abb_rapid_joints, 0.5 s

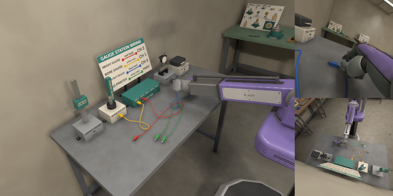R joints 0 73 159 -64 -83 124, 687 -192 893, 20 -46 -86, -27 -87 41, 15, tips 19 56 114, 21 85 123, 4 86 123, -8 25 75, -19 28 73. Torso joints 700. Base. Camera 63 926 1720, 56 -59 -58, -76 -65 -6
MoveAbsJ [0.0,73.4,158.9,-64.5,-82.9,124.4], vmax, fine, tool0;
g_MoveTo 15.0;
Set_thumb [19.1,55.9,113.9];
Set_index [20.8,85.3,123.3];
Set_middle [3.7,86.4,123.4];
Set_ring [-8.0,25.5,74.6];
Set_little [-18.8,28.3,73.1];
Set_torso [699.6];
Set_base [0.0,0.0,0.0];

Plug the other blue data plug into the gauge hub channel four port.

MoveAbsJ [2.0,71.8,175.4,-65.1,-79.4,124.6], vmax, fine, tool0;
g_MoveTo 15.1;
Set_thumb [19.0,56.0,113.9];
Set_index [20.7,85.2,123.4];
Set_middle [3.6,87.4,123.4];
Set_ring [-8.0,25.9,76.7];
Set_little [-16.2,28.8,72.3];
